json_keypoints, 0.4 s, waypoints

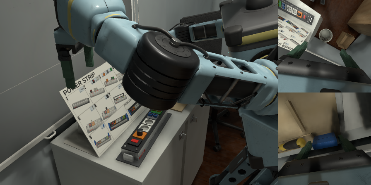R 596 -424 47, 6 -3 -100, 36 93 0, 88. L 508 264 459, 0 0 -100, 0 100 0, 110. Base. Camera 227 821 753, 20 -84 -51, -98 -22 -2
{"right": {"points": [588.9, -420.8, 166.8, 577.1, -474.4, 47.2, 615.7, -373.4, 47.0]}, "left": {"points": [507.6, 264.4, 579.2, 507.7, 329.1, 459.0, 508.2, 199.1, 459.3]}, "base": [0.0, 0.0, 0.000]}

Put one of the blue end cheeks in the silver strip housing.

{"right": {"points": [588.6, -420.4, 166.1, 584.1, -455.4, 46.5, 608.5, -391.8, 46.4]}, "left": {"points": [507.6, 264.4, 579.2, 507.7, 328.9, 459.1, 508.1, 199.2, 459.4]}, "base": [0.0, -0.1, 0.000]}
